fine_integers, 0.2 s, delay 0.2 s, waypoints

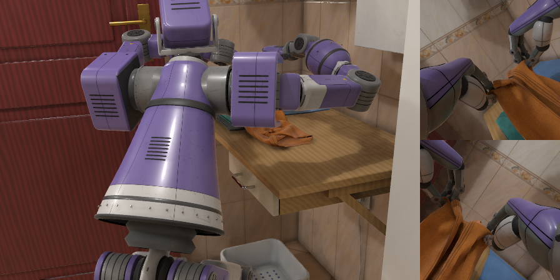R 637 -112 976, 34 42 -84, 54 65 54, 2, tips 15 42 123, 20 59 126, 3 59 125, -12 52 122. L 566 -14 976, 53 7 -84, -83 -12 -54, 1, tips 16 -43 123, 21 -59 125, 4 -59 125, -12 -53 121. Base. Camera -925 -355 1268, 91 27 -33, 27 -96 -5
63722,-11182,97637,9643,26767,7923,205,1489,4200,12268,2040,5933,12595,339,5877,12491,-1236,5249,12172,56649,-1430,97627,-20133,17476,-5130,129,1637,-4257,12259,2140,-5923,12542,383,-5850,12541,-1247,-5304,12123,0,0,0

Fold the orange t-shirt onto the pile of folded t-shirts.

63829,-11132,97736,9690,26677,7950,0,1734,5963,11489,1986,4449,12043,390,5270,12225,-1237,5242,12173,56759,-1395,97725,-20134,17427,-5139,0,1760,-5836,11512,2000,-4714,12104,430,-5131,12217,-1248,-5388,12125,0,-24,-4
